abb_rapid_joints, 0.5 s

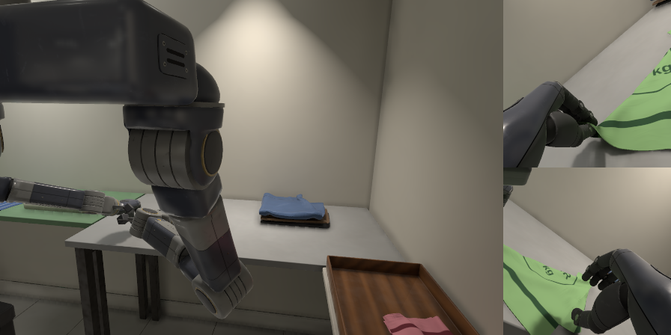R joints 2 24 -64 83 -46 -61 75, 545 57 857, 58 2 -82, 81 5 58, 44, tips 15 17 124, 21 76 126, 4 76 125, -13 76 122, -28 79 109. L joints 61 62 -111 83 -7 -30 84, 611 268 821, 41 0 -91, -91 1 -41, 0, tips 13 -43 125, 21 -52 126, 5 -50 126, -13 -47 121, -28 -49 109. Torso joints 582. Base. Camera -263 -401 1259, 95 24 -21, 25 -97 2
T_ROB_R: MoveAbsJ [2.4,24.0,-64.0,82.8,-46.3,-61.1,74.9], vmax, fine, tool0;
T_ROB_R: g_MoveTo 44.0;
T_ROB_R: Set_thumb [14.8,17.4,124.2];
T_ROB_R: Set_index [21.2,76.3,125.6];
T_ROB_R: Set_middle [3.8,76.4,125.2];
T_ROB_R: Set_ring [-12.6,76.3,121.9];
T_ROB_R: Set_little [-27.6,78.5,109.2];
T_ROB_L: MoveAbsJ [60.8,62.0,-111.1,83.3,-7.4,-30.2,84.0], vmax, fine, tool0;
T_ROB_L: g_MoveTo 0.0;
T_ROB_L: Set_thumb [13.3,-42.8,124.5];
T_ROB_L: Set_index [21.3,-51.7,126.0];
T_ROB_L: Set_middle [4.9,-49.6,126.0];
T_ROB_L: Set_ring [-12.6,-47.2,121.1];
T_ROB_L: Set_little [-27.6,-48.9,109.4];
Set_torso [581.6];
Set_base [0.0,0.0,0.0];

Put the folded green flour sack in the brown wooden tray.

T_ROB_R: MoveAbsJ [-11.8,24.6,-64.0,71.1,-54.0,-74.2,91.6], vmax, fine, tool0;
T_ROB_R: g_MoveTo 43.9;
T_ROB_R: Set_thumb [14.8,17.2,124.2];
T_ROB_R: Set_index [21.1,76.4,125.6];
T_ROB_R: Set_middle [3.8,75.8,125.2];
T_ROB_R: Set_ring [-12.5,76.2,121.9];
T_ROB_R: Set_little [-27.5,78.7,109.2];
T_ROB_L: MoveAbsJ [60.8,62.1,-111.1,83.4,-7.3,-30.3,84.0], vmax, fine, tool0;
T_ROB_L: Set_thumb [20.3,-80.5,102.6];
T_ROB_L: Set_index [18.9,-28.2,114.2];
T_ROB_L: Set_middle [5.0,-37.3,118.9];
T_ROB_L: Set_ring [-12.6,-47.5,121.1];
T_ROB_L: Set_little [-27.7,-49.3,109.4];
Set_base [-0.2,0.0,0.0];
